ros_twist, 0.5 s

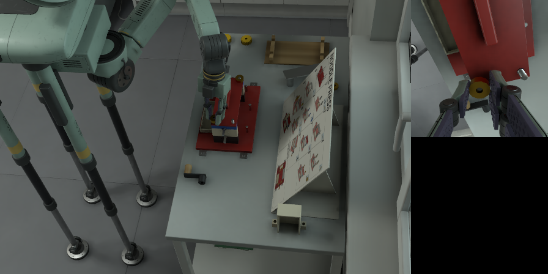R 546 -72 137, -6 -20 -98, 96 -29 0, 24. Base. Camera 840 -1179 1560, -17 57 -80, 98 15 -11

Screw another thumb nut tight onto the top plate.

twist: {linear: {x: 0.001, y: 0.000, z: -0.001}, angular: {x: 0.03, y: -0.01, z: 0.00}}
gripper: {position: 0.039}
cmd_vel: {linear: {x: 0.000, y: 0.000}, angular: {z: 0.000}}
